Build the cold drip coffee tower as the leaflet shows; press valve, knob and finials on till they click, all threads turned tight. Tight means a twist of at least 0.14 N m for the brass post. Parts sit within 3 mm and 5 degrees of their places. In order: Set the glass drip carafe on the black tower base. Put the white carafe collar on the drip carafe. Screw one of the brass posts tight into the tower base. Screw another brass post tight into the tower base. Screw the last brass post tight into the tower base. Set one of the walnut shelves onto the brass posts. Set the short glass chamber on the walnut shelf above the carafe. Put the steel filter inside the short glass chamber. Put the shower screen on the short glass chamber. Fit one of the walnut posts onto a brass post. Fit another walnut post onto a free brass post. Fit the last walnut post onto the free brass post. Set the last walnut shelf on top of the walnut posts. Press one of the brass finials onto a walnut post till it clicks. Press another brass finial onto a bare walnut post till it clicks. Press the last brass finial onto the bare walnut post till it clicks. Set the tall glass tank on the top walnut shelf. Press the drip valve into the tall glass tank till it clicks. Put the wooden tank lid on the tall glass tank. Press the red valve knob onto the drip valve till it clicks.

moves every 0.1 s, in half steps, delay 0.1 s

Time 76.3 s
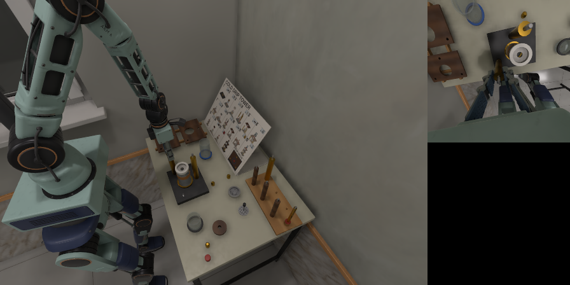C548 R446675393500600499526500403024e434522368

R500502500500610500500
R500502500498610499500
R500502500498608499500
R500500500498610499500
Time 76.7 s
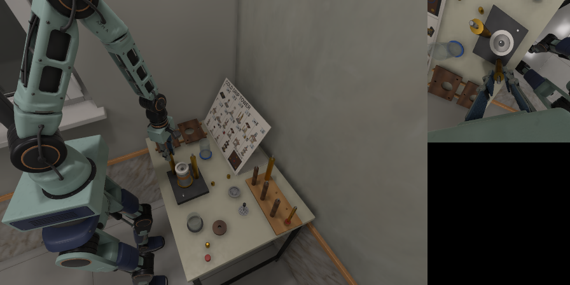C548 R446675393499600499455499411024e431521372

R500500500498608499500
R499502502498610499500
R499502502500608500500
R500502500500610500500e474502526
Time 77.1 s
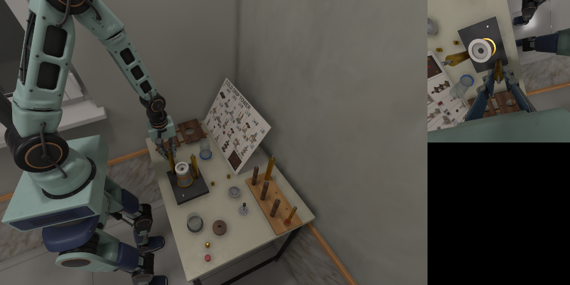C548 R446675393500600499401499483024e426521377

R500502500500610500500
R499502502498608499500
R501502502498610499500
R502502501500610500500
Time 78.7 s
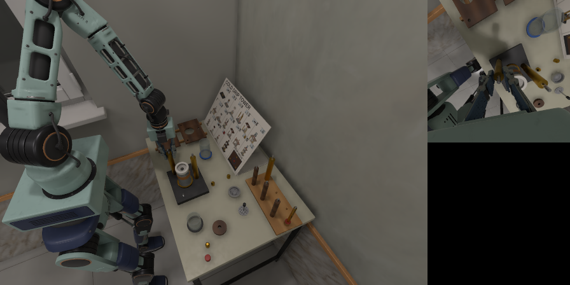C548 R446675393499600500600501509024e404529398

R500502500498592499500
R501502498500572500500
R501502498500550500500e486512515
R501502498500528500500
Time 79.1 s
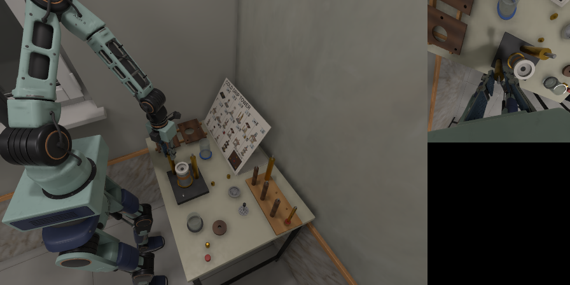C548 R446675393499600500587501450024e399532403

R500502500498518499500
R500502500500516500500
hold
hold
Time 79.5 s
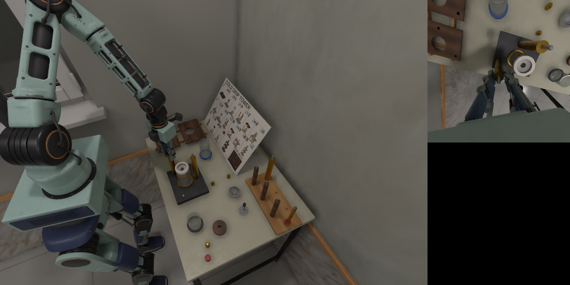C548 R446675393500600500580500440024e398533404

R500500500500504500518
hold
hold
hold
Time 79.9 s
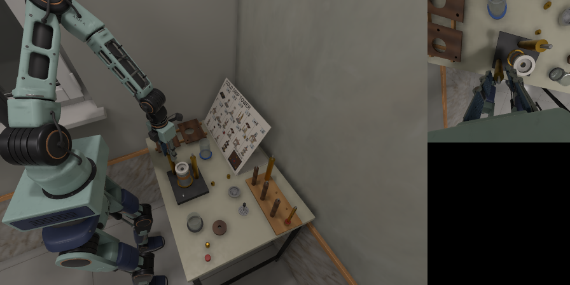C548 R446675393500600500579500439042e398533404

R500498500
R500480500
R500458500
R499440498
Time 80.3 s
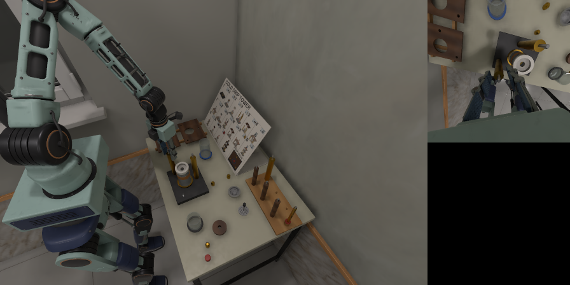C548 R447672393500600500579500439042e397532403

R500432500498496499500
R510442509498484499500
R522458518500468500500
R545464535499440502500e514494495
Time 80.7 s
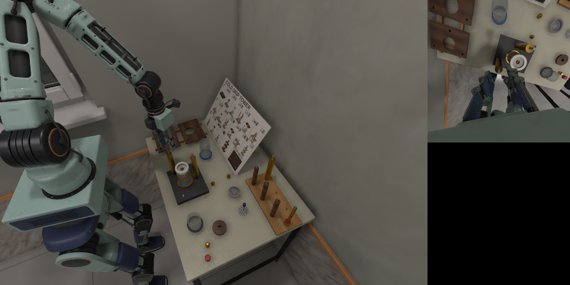C548 R448658395500600500586500449042e390523394

R566460548499414502500
R578456556498398499500
R590452557500390500500
R596452552502388501500
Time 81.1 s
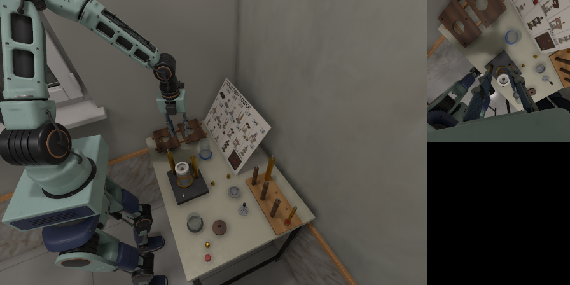C548 R465649406499600499598501521042e399523393

R599456547502388501500e568510495
R603456540502388499500e569516496
R606458530501388498500
R609460517500388500500
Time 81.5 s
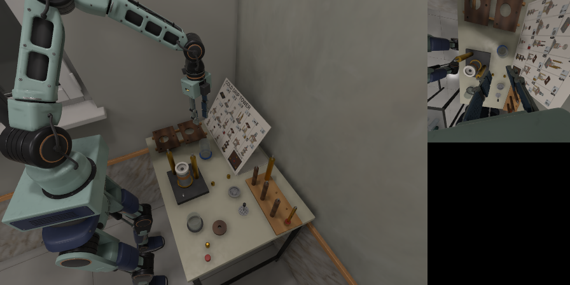C548 R488639415499600499549502587042e415526392

R614462507502386501500
R613470495502388501500
R614474483502386499500e586536473
R612480470502386499500e585540469
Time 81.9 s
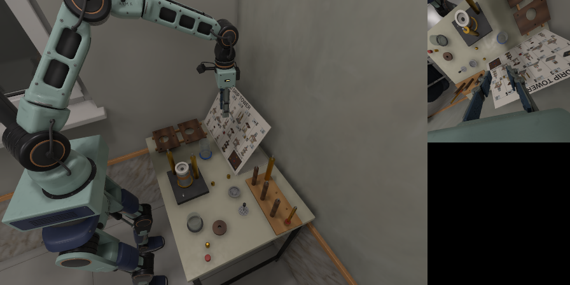C548 R513632414499600499466501594042e435534387

R611488457502386499500e587546461
R605502447502388499500
R601514438501386498500
R595528432501384498500
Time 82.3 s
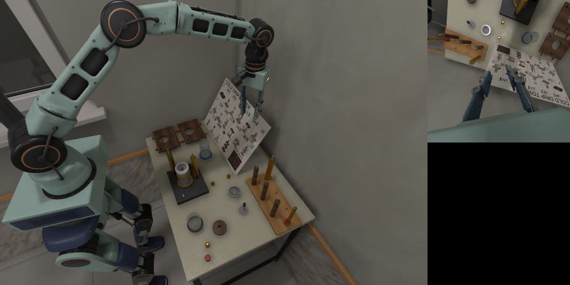C548 R536632402499600499406499535042e454545377

R585544429501386498500
R571562436501390498500
R558578445500390500500
R540590459500394500500
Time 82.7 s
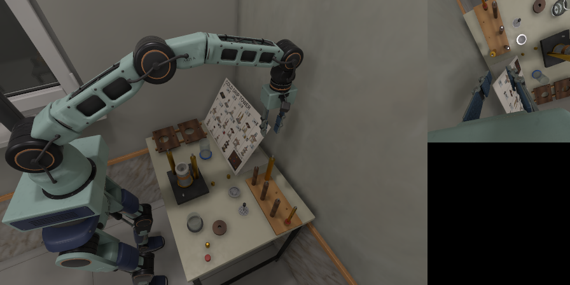C548 R551644388499600499412498453042e468562366

R526592472501402498500
R514574487501424498500
R505552497501448498500
R502528501501472498500
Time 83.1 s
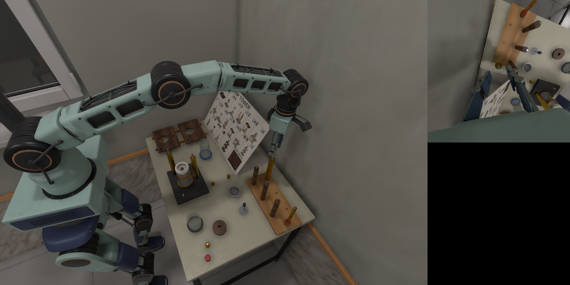C548 R555659384499600499449499414042e472571363

R499508502
hold
hold
R500520500
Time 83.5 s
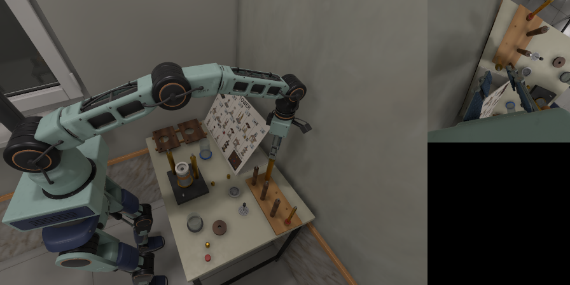C548 R555662384500600499456499410042e473571362

R500542500
R500558500
R500562500
R500554500
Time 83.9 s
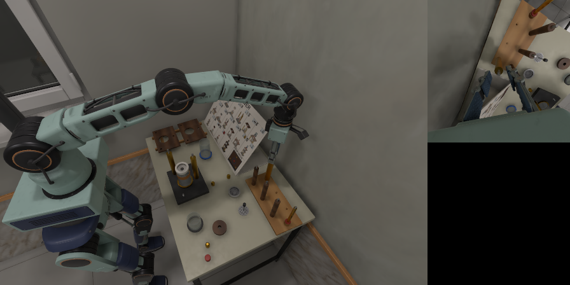C548 R555673384500600499456499410042e474578363

R500542500
R499522502
R499508502
R500500500
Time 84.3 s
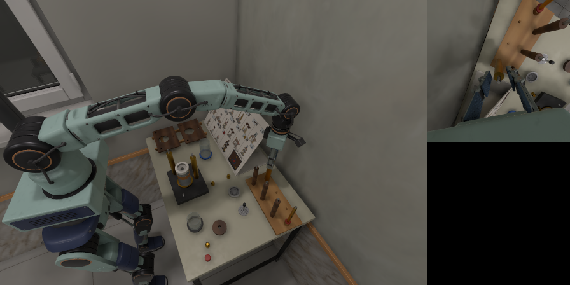C548 R555679384500600499456499410042e474581363

hold
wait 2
R500500500500500500460
R500500500500500500460
R500500500500500500460
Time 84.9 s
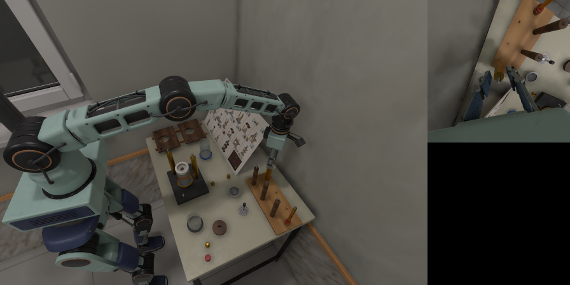C548 R555678384500600499456499410040e474581363

R500500500500500500465
hold
hold
hold
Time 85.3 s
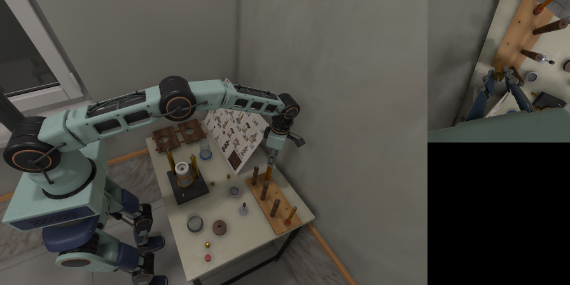C548 R555679384500600499456499410024e474581363

hold
R500492500
R500476500
R500454500e497472503
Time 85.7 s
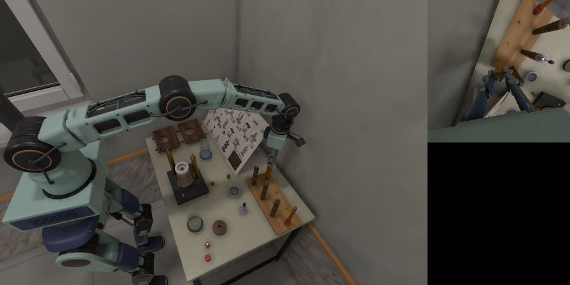C548 R555678384500600499456499410024e474581363

R500432500e493462504
R499418502e491456502
R500410500e490458499
R500410500
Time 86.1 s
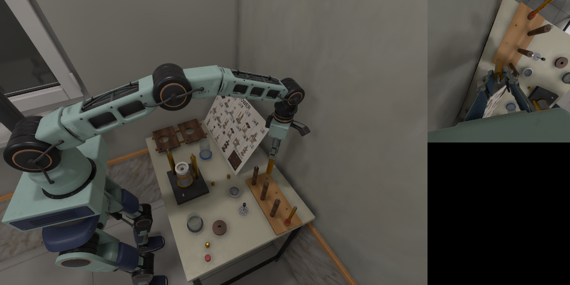C548 R555663384500600499456499410024e473572363

R500414500
R498432499
R501452498
R501472498
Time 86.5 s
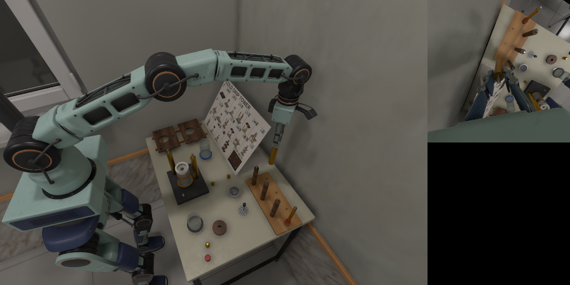C548 R555646384500600499456499410024e471565363

R500488500
hold
hold
hold
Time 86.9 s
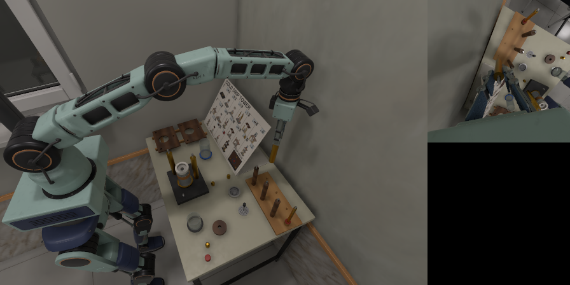C548 R555644384500600499456499410024e471564362

B497498500
B487493500
B478489500
B477489500
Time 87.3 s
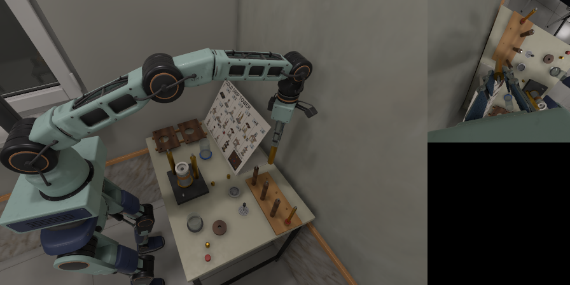C548 R551644381499600499456499410024e466565359

B487494500
hold
R503504503499500502500
hold
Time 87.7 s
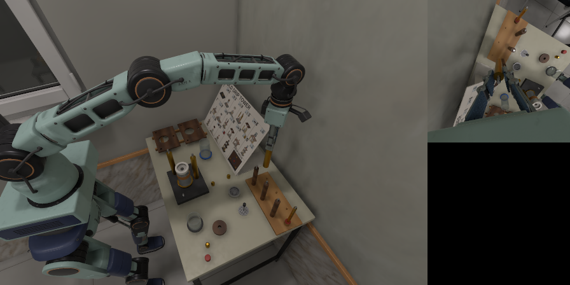C548 R548644378499600499456499410024e464565356

hold
hold
hold
R494480498500496500500
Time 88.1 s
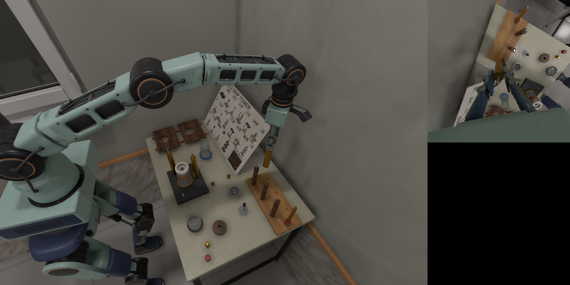C548 R548644378499600499456499410024e464565356

R486462496500492500500
R468458496500490500500
R448468492500488500500
R425486486500486500500
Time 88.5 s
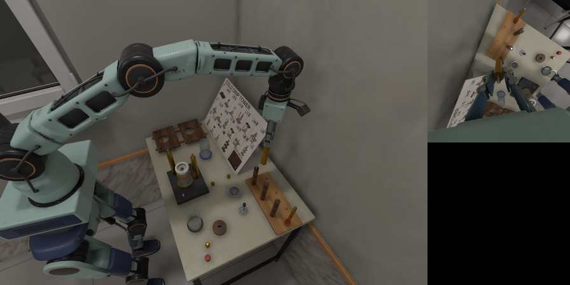C548 R543637377500600500461500408024e461557356

R403500483500482500500
R385516480499480502500
R374532477499476504500
R370544476499476504500
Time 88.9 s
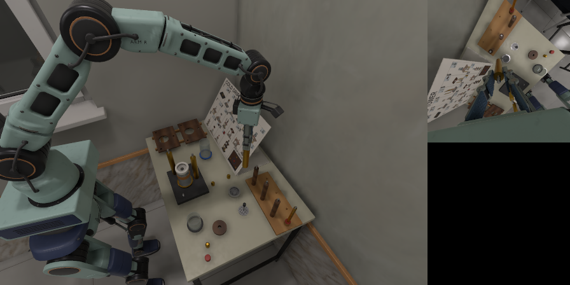C548 R518640373501600500477500403024e442530351

R374548477497476503500e442448491
R376552477497476503500e450460493
R377556480499476502500e459468489
R378558476499476502500e471476484
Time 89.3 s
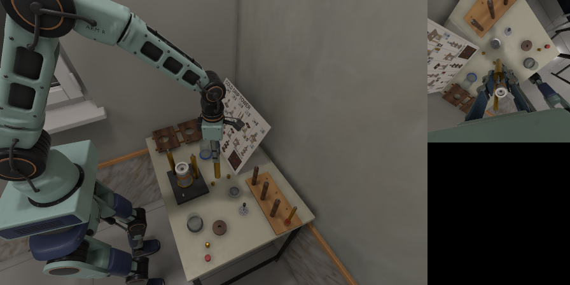C548 R491652368502600500495500400024e431520349

R378560476499476504500e484484473
R390558479499476504500e497494472
R401554482499478502500e505500483
R423544488499484502500e507504496
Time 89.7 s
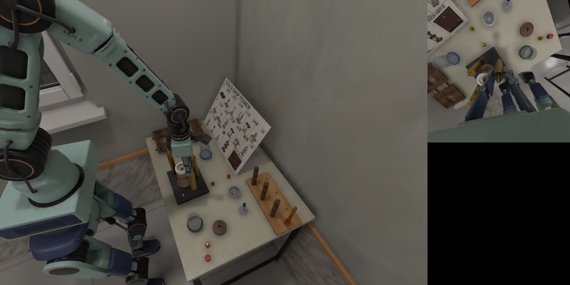C548 R469663364501600499511499401024e428517345

R448532492499490502500e508506502
R472518495499494502500
hold
hold
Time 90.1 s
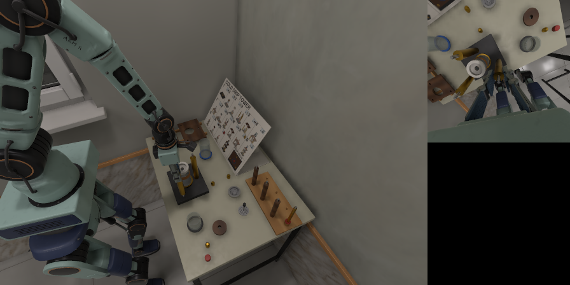C548 R459669363501600499519499402024e430518345

hold
R500508500
R500514500
R502516501
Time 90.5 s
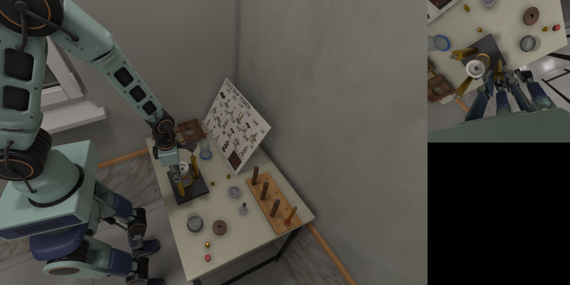C548 R459671363501600499519499402024e431519346

R500514500
R500514500
R500512500
hold
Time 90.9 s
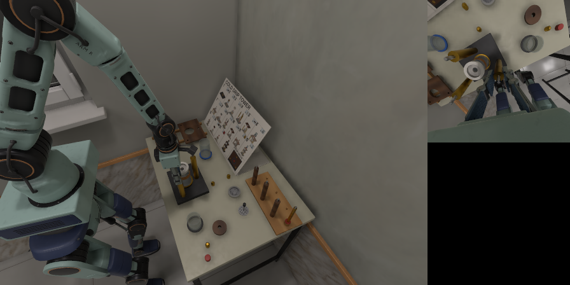C548 R459674363501600499519499402024e433521347

hold
R500500500500532500500
R500500500500564500500
R500500500500588500500
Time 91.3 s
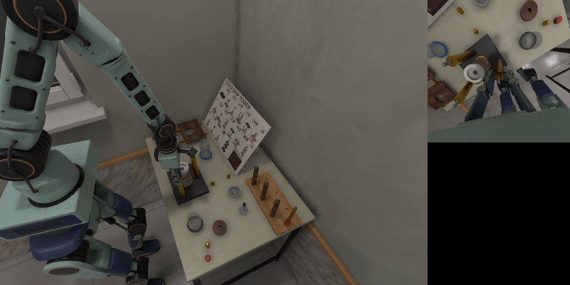C548 R459674363500600499495499400024e433521349

R500500500500604500500
R500500500500608500500
R500500500500608500500
R500500500498612499500e488504538
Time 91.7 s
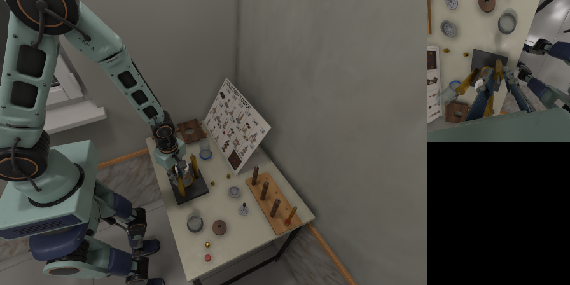C548 R459674363499600499425499434024e431522354

R500500500498612499500
R501500498498612501500e487506540
R501502498498610501500
R500502500498610501500
